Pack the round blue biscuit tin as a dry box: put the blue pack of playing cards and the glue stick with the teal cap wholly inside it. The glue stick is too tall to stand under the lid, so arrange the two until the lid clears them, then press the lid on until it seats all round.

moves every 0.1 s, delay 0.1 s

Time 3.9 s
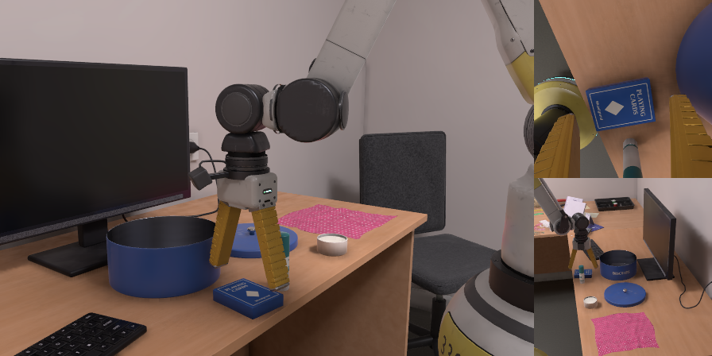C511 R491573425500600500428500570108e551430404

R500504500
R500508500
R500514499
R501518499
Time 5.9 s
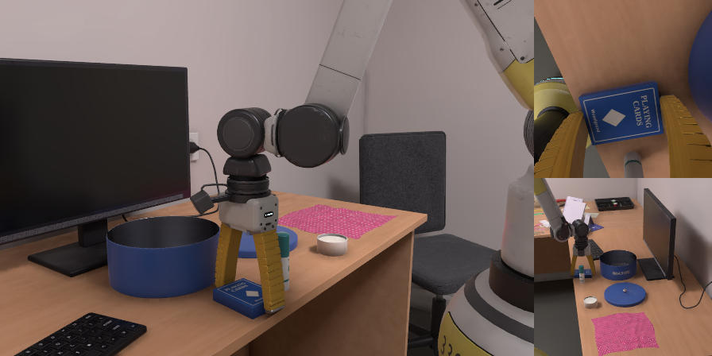C511 R492581425500600500428500570089e544435407

R500482499500499500500
R500474499500498500500
R500464500500497500500
R500457501500497500500
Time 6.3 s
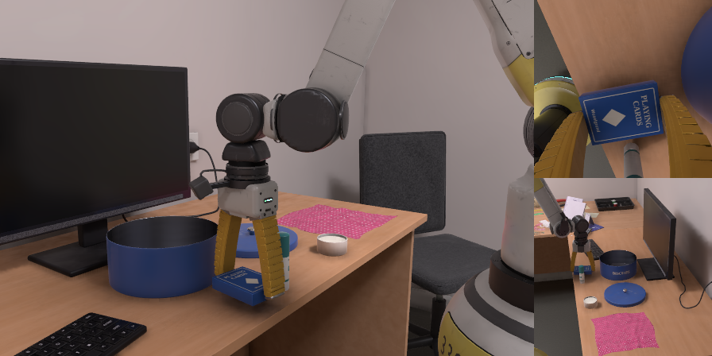C511 R491572425500600500427500568089e553429403

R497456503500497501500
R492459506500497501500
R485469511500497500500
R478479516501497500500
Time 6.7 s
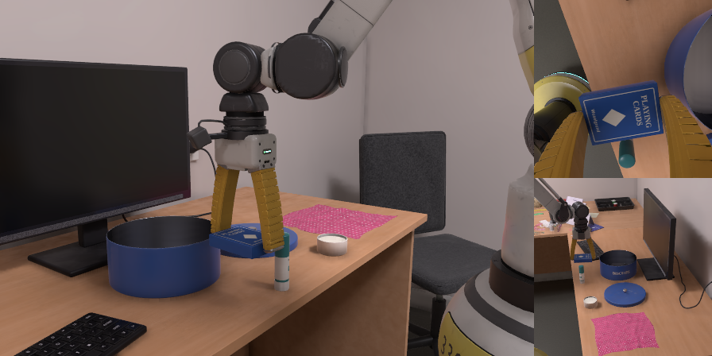C511 R490555426500600499424501565089e565424399

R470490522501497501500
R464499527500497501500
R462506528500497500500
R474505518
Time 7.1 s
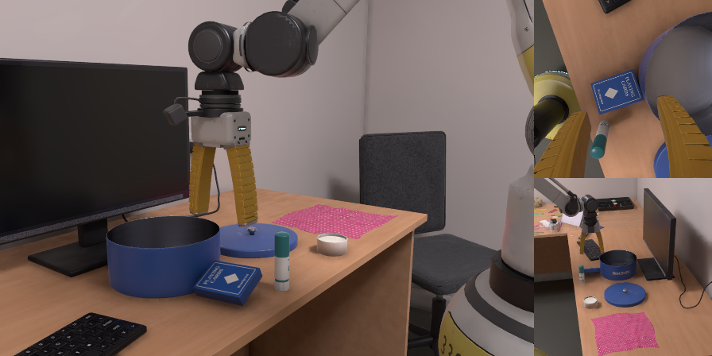C511 R477552436500600499421501562084e556428404

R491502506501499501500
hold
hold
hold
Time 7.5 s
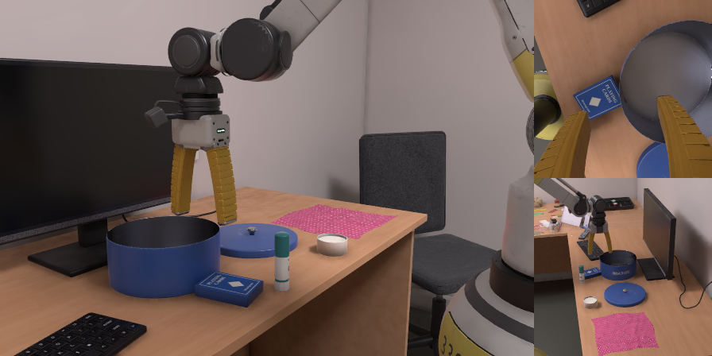C511 R472552438500600500420500560084e554429405

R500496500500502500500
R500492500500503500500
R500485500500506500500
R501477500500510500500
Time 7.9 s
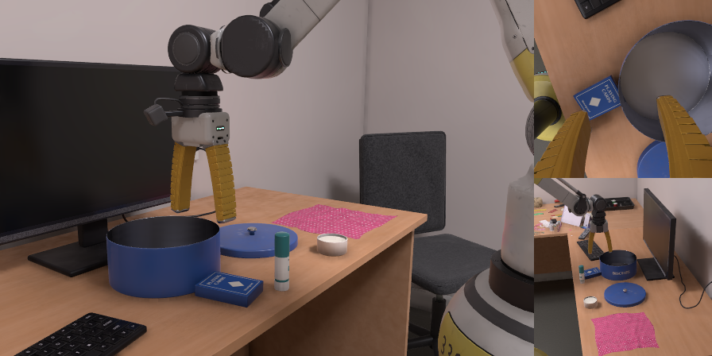C511 R472550439500600500422500563084e556428404

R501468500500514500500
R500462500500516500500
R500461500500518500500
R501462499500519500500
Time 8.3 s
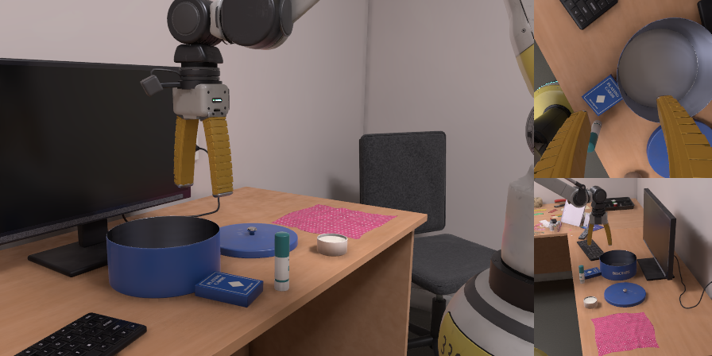C511 R472537439500600500436500577084e564424401

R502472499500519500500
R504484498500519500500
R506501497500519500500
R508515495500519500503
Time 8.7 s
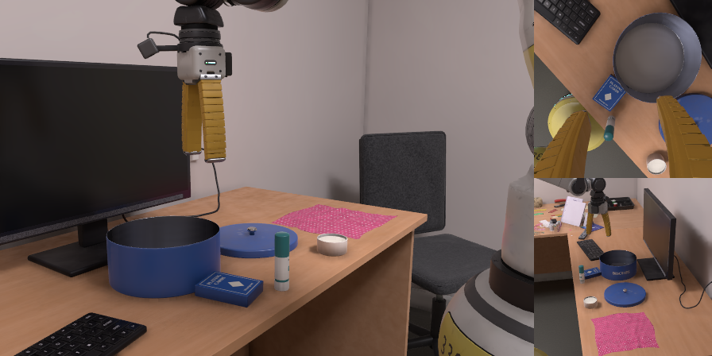C511 R474527438500600500460500592084e568423399

R509529495500519500500
R510538494500519500500
R511542494500519500500
R511542494500519500500
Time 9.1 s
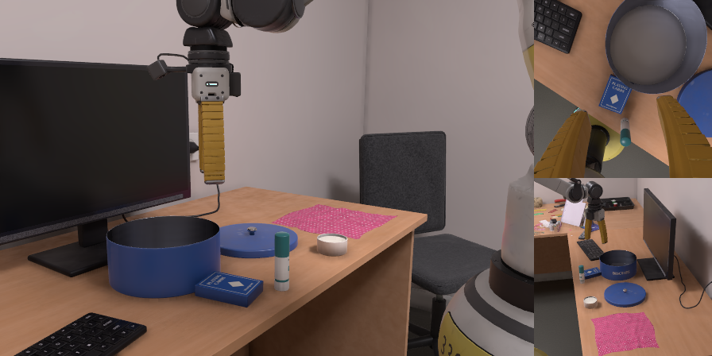C511 R478539436500600500486500599085e565424400

R511541494500519500500
R510542494500519500500
R508541495499518500500
R506539496499517500500
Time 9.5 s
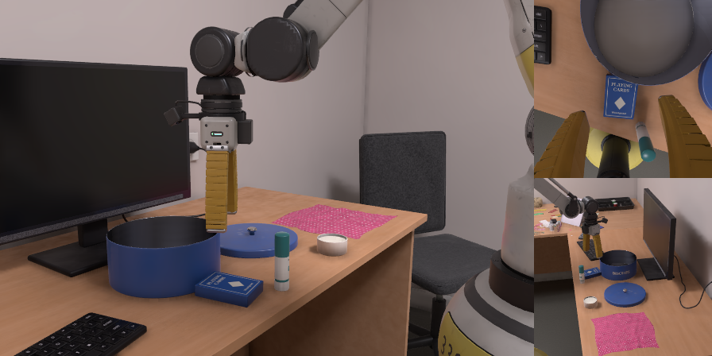C511 R482557433499600501514499599087e557427403

R504533498500515499500
R503526499500512499500
R501518499500508500500
R500511500500504500500
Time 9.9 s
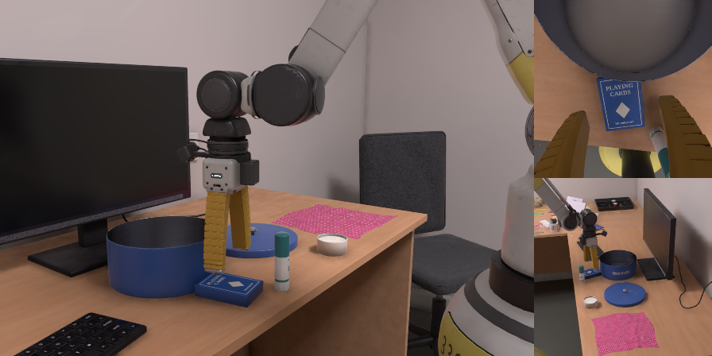C511 R484570432500600500534500594087e549432407

R500505500
hold
hold
hold
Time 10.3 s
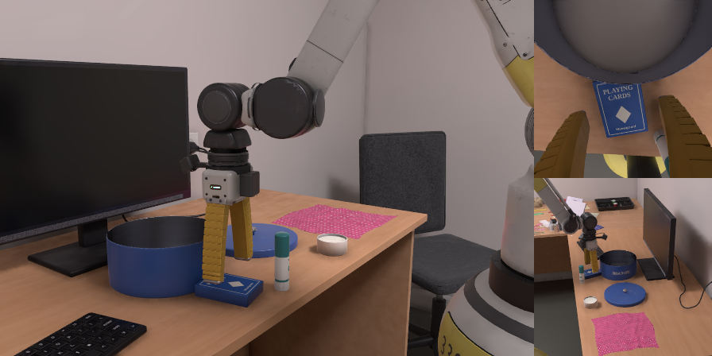C511 R484572432500600501536500593087e547432407

R500504500
R500509500500501500500
R499515499
R499519499
